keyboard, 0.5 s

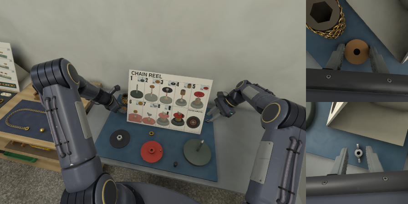R 323 660 475, -49 87 -7, -14 0 99, 34. L -189 699 564, 42 87 27, 54 0 -84, 46. Base. Camera 728, 0 75 66, 100 0 0

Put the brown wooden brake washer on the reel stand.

L> d7 r59 s76 e15 x10
